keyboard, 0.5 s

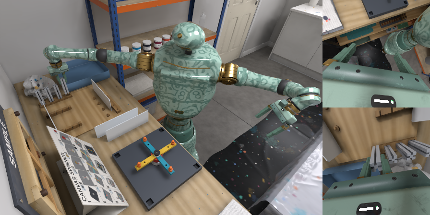R -617 776 1048, -1 100 1, -78 0 -62, 26. L 514 660 606, -56 83 -3, -7 -1 100, 110. Base. Camera 934, 3 68 73, 100 -4 0

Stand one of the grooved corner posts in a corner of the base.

R> d52 r16 s102 x8
